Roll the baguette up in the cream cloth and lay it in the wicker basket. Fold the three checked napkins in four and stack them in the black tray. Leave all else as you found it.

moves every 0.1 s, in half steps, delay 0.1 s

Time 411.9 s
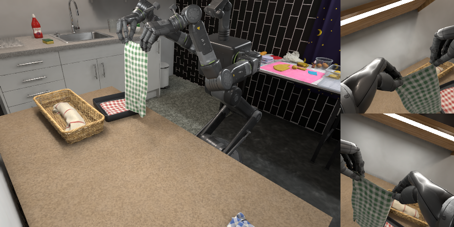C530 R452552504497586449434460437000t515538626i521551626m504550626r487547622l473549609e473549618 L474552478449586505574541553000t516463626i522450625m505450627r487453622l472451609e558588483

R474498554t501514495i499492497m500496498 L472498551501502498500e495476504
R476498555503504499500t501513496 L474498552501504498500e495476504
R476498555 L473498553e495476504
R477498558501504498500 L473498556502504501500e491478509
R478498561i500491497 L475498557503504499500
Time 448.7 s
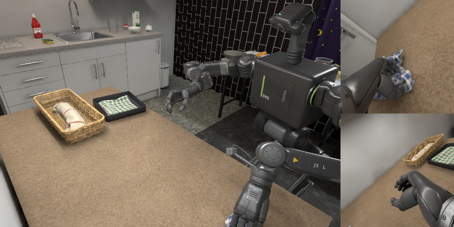C530 R510608451485537409401500517030t515524624i521569625m504569625r487570621l472572609e536606568 L556646347504600497559500581050t515486624i521421625m504421625r487420621l473418609e646598348

L502500501
L502502501
L502504501
L502504501
L502506501
L502508501
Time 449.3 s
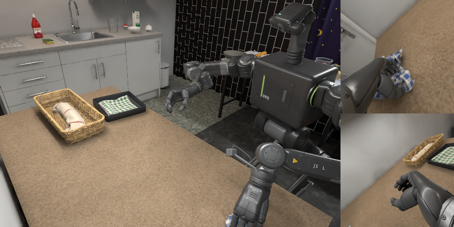C530 R510608451485537409401500517030t515524624i521569625m504569625r487570621l472572609e536606568 L556647347504600497559500581050t515486624i521420625m504421625r487420621l473418609e646598348

Li499500500
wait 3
Lt500497500i500502500m500502500r500503500l500502500
Lt500495500i501505500m500505500r500505500l500504500
L504506500t500495500r500505500l500504500
Lt500496500m500505500r500505500l500504500
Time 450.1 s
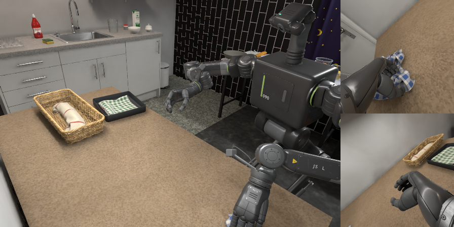C530 R509609451485537409401500517030t515524624i521569625m504569625r487570621l472572609e536606568 L556647347503600497559501581046t515483624i521422625m504423625r487423621l473420609e646599348

Lt500496500i500504500m500505500r500505500l500504500
Li500504500m500505500r500505500l500504500
Lt500497500m500505500r500505500l500504500
Lt500497500i500504500m500505500r500505500l500504500
Lt500496500i500505500m500505500r500505500l500504500
